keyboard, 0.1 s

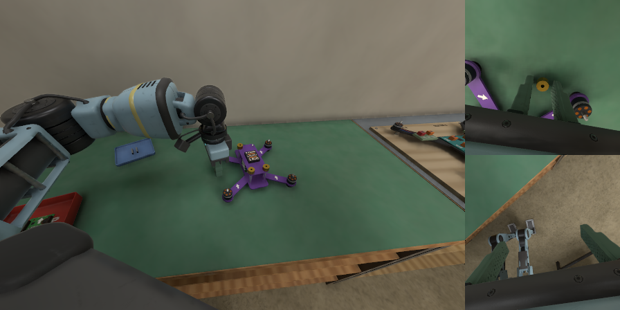R 394 179 22, 0 100 0, 95 0 -33, 110. L -49 366 323, 0 100 -1, -34 1 94, 28. Base. Head 19 44. Camera 385, 0 69 72, 100 0 0

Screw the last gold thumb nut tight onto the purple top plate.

L> f1
